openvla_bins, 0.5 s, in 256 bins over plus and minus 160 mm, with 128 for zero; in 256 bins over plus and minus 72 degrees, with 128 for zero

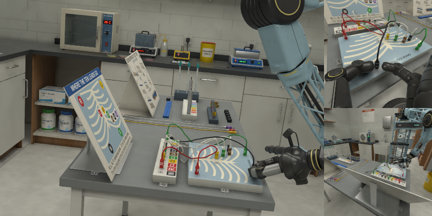R 285 188 1254, -78 21 58, 56 -16 81, 16, tips 0 -21 158, 30 125 157, 0 19 160, -30 124 157. Camera 1298, 9 -97 -24

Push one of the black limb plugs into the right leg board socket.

127 113 126 114 131 111 27 128 128 128 128 128 128 128 128 128 128 128 128
